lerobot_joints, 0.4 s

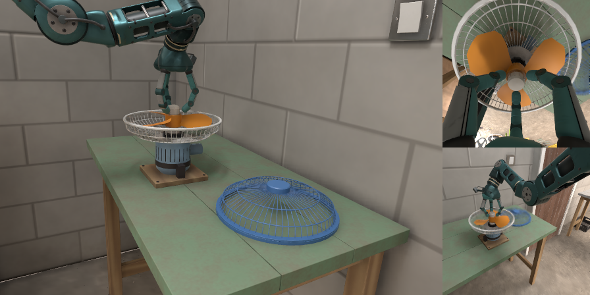R joints -12 39 68 42 -109 94, 546 171 196, 0 1 -100, 37 -93 0, 43, tips 0 -30 152, 26 15 152, -26 15 152. Torso joints 812. Base. Camera 484 -697 336, 22 94 -28, 98 -21 5
{"j1.pos": -11.9, "j2.pos": 39.1, "j3.pos": 67.7, "j4.pos": 42.4, "j5.pos": -108.9, "j6.pos": 93.7, "grip.pos": 29, "thumb_x.pos": 0.0, "thumb_y.pos": -29.9, "thumb_z.pos": 152.2, "index_x.pos": 25.7, "index_y.pos": 14.8, "index_z.pos": 152.2, "middle_x.pos": -26.2, "middle_y.pos": 15.1, "middle_z.pos": 152.1, "t1.pos": 811.7, "forward.pos": 0.0, "left.pos": 0.0, "turn_left.pos": 0.0}

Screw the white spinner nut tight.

{"j1.pos": -11.9, "j2.pos": 39.1, "j3.pos": 67.8, "j4.pos": 42.3, "j5.pos": -108.9, "j6.pos": 93.8, "grip.pos": 21, "thumb_x.pos": 0.0, "thumb_y.pos": -23.5, "thumb_z.pos": 152.2, "index_x.pos": 19.7, "index_y.pos": 11.7, "index_z.pos": 152.2, "middle_x.pos": -20.2, "middle_y.pos": 12.0, "middle_z.pos": 152.2, "t1.pos": 811.7, "forward.pos": 0.0, "left.pos": 0.0, "turn_left.pos": 0.0}
